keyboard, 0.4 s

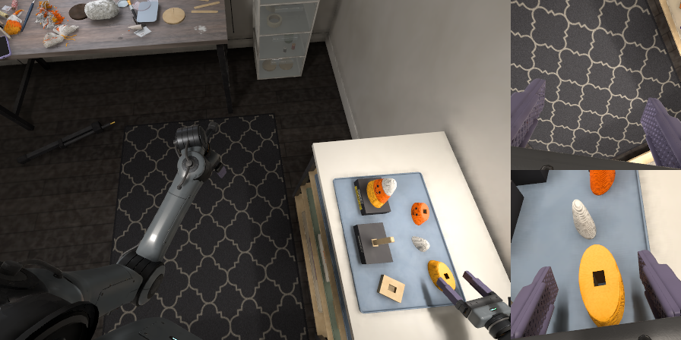R 615 820 -45, -17 63 76, 98 0 21, 79. L -155 782 321, 7 100 5, 82 -3 -57, 94. Base. Camera 901, 0 93 36, 100 0 0

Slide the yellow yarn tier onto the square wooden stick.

R> a3 f34 w15
